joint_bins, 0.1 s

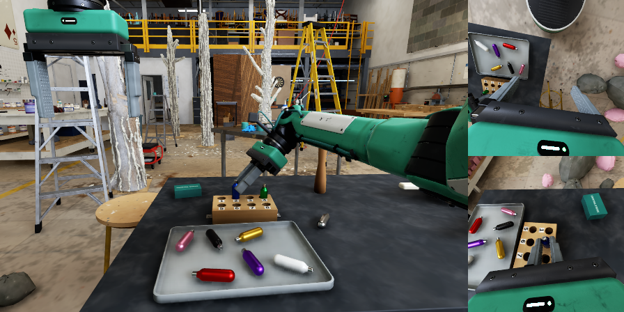R joints 67 35 -61 57 -68 89 -87, 713 -231 66, -18 69 -70, 97 25 1, 16. L joints 98 18 -78 102 -80 102 -94, 501 -7 260, 0 0 -100, 0 100 0, 110. Torso joints 621. Camera 129 -193 274, 97 -5 -22, -5 -100 0

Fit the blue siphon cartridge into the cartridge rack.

127 128 128 128 128 127 127 1 128 128 128 128 128 128 128 255 128
